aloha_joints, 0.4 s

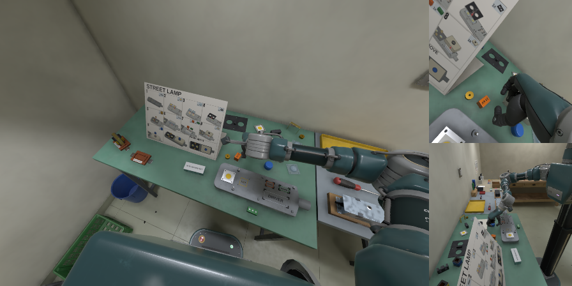R joints 73 41 -99 119 30 -73 90, 492 -45 954, 0 4 -100, 100 2 1, 16, tips 16 25 111, 17 68 111, 6 43 71, -10 40 64, -22 39 57. Torso joints 800. Base. Camera 124 11 1511, 56 12 -82, 20 -98 0
[1.275, 0.715, -1.734, 2.073, 0.528, -1.277, 1.572, 0.16, 0.016, 0.025, 0.111, 0.017, 0.068, 0.111, 0.006, 0.043, 0.071, -0.010, 0.040, 0.064, -0.022, 0.039, 0.057, 0.800, 0.000, 0.000, 0.000]

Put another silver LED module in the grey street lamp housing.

[1.354, 0.738, -1.768, 1.733, 0.727, -0.870, 1.156, 0.37, 0.015, 0.012, 0.111, 0.015, 0.082, 0.112, 0.006, 0.044, 0.074, -0.010, 0.040, 0.066, -0.021, 0.039, 0.060, 0.800, 0.000, 0.000, 0.000]
